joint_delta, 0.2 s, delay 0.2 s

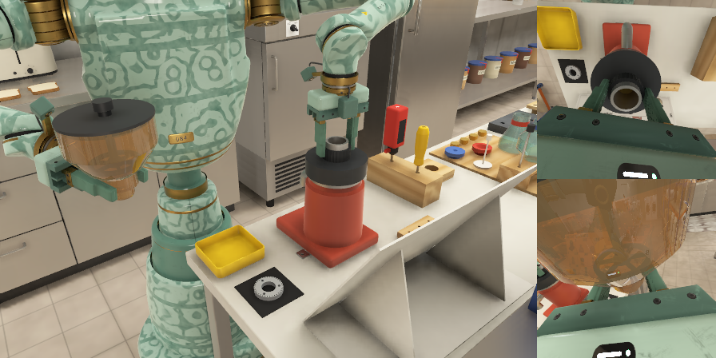R joints 88 56 -111 120 133 28 112, 515 -104 1080, 69 70 -18, 71 -70 1, 52. L joints 112 65 -118 124 116 -91 92, 375 294 1015, -1 0 -100, -14 99 0, 59. Torso joints 383. Base. Camera 1086 -38 1374, -85 22 -49, 27 96 -3

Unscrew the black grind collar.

R500499500499500500500490 L538494462495500528978490 B500500500
